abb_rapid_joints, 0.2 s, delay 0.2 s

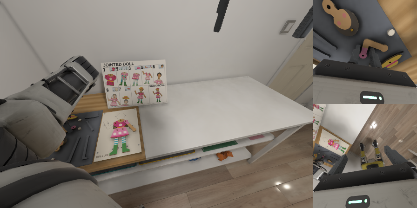R joints 150 -1 -125 62 -24 99 -132, 403 4 1285, 0 0 -100, 0 -100 0, 110. L joints 86 35 122 77 86 60 52, 206 648 804, 0 1 -100, 28 96 1, 28. Torso joints 427. Base. Head 29 41. Camera 114 41 1309, 66 37 -65, 49 -87 0
T_ROB_R: MoveAbsJ [150.1,-1.1,-124.8,61.7,-23.8,98.5,-132.2], vmax, fine, tool0;
T_ROB_R: g_MoveTo 110.0;
T_ROB_L: MoveAbsJ [86.3,35.1,122.1,77.4,86.3,59.8,51.5], vmax, fine, tool0;
T_ROB_L: g_MoveTo 27.8;
Set_torso [427.1];
Set_base [0.0,0.0,0.0];
Set_head [29.2,40.8];

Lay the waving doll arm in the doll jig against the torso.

T_ROB_L: MoveAbsJ [86.4,35.1,122.1,77.4,86.3,59.8,51.5], vmax, fine, tool0;
T_ROB_L: g_MoveTo 3.8;
Set_base [0.2,0.1,0.0];
